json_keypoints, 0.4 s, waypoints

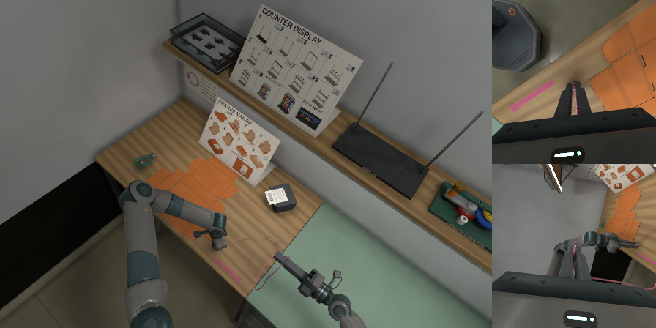R 514 113 1192, 0 100 0, 0 0 -100, 5. L 496 382 833, 0 0 -100, 42 91 0, 11. Base. Camera 68 47 2308, 49 30 -82, 64 -76 11
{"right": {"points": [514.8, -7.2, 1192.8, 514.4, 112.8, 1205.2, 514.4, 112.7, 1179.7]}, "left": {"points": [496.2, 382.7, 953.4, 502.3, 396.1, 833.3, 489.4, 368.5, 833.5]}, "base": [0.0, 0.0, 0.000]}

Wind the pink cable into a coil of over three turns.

{"right": {"points": [516.6, -27.3, 1242.9, 516.3, 92.5, 1255.2, 516.0, 92.9, 1235.2]}, "left": {"points": [494.9, 383.7, 990.7, 500.4, 390.6, 870.6, 491.5, 372.6, 870.8]}, "base": [0.0, -0.1, 0.000]}
